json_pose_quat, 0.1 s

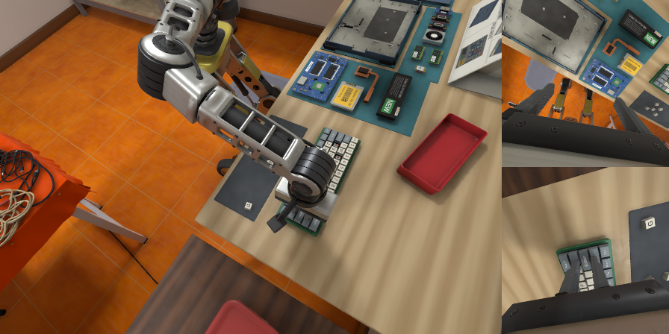R 378 -608 864, 0 0 -100, -96 29 0, 21. L 403 -14 1090, 0 0 -100, 0 -100 0, 110. Base. Camera 363 -791 1424, -20 43 -88, 97 23 -11
{"right": {"position": [0.378, -0.608, 0.864], "rotation": [0.000, -0.595, 0.804, 0.000], "gripper": 0.021}, "left": {"position": [0.403, -0.014, 1.090], "rotation": [0.000, -1.000, 0.000, 0.000], "gripper": 0.110}, "base": [0.000, 0.000, 0.000]}

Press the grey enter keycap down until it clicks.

{"right": {"position": [0.378, -0.608, 0.865], "gripper": 0.000}}
